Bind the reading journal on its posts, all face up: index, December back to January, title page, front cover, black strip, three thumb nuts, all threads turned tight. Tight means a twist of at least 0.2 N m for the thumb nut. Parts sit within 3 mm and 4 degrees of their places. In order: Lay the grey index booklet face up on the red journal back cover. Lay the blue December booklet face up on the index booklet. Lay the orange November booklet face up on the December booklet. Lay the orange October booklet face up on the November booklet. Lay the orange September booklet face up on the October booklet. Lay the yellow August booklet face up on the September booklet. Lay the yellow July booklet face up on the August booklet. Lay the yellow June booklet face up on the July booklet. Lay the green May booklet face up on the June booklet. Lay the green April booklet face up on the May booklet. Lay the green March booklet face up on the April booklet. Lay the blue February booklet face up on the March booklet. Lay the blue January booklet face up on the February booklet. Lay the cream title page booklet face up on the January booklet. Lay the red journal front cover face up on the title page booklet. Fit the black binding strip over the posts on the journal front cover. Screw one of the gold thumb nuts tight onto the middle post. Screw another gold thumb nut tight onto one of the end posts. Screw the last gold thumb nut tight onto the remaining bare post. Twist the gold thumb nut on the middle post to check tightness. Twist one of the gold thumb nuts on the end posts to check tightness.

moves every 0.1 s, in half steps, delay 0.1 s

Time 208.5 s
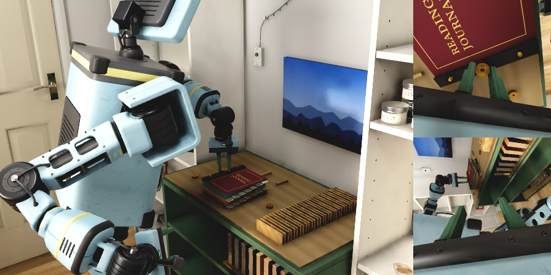C520 R475660493536531588515591462060e394611479 L512683652501600499406501534024e458595696

L500498494499612498500
L500498494499610498500
L498498494499610498500e504488499
L499498496499612498500
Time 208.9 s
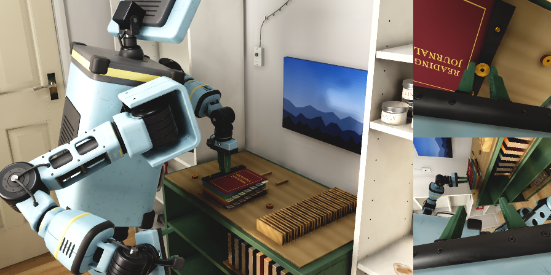C520 R475660493536531588515591462060e394611479 L512683652501600499462501592024e459592695

L499498496499612498500
L499498496499612498500
L497498499499604498500e506486498
L497498499500566500500
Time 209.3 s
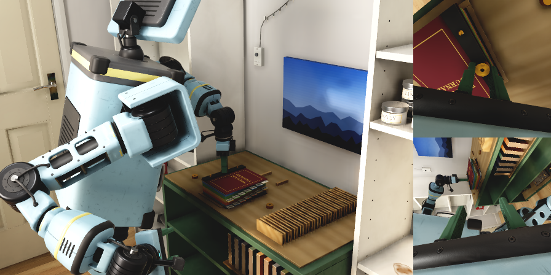C520 R475660493536531588515591462060e394611479 L512683651501600498541502591024e460591695

L498498501502524499500
hold
L498498501500500500500
hold
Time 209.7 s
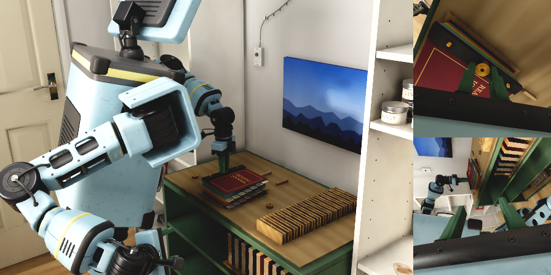C520 R475660493536531588515591462060e394611479 L512683651501600498551501586024e460590695

hold
L498500501503472501510
L497500503503440503509
L497502503503412503500
L501502502501394502500
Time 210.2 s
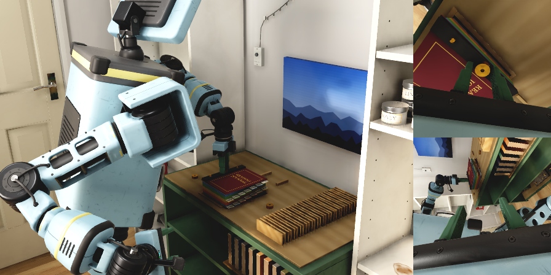C520 R475660493536531588515591462060e394611479 L512683651500600500524500597033e460591694

L502500499500386500500
L500500500500384500500e494506502
L498500501500384500500
L500500500500384500500
